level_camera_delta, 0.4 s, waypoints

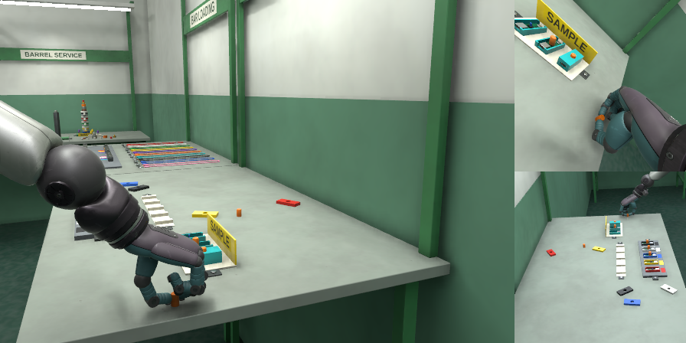R -117 299 559, 4 100 2, 89 -5 45, 1, tips 17 34 106, 19 56 108, 7 43 74, -10 40 66, -21 39 59. Base. Camera 302, 0 19 98, 100 1 0

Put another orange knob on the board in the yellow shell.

R470453552500500500499t503517490i504483489m500500495r500500496l501500496 B501500500
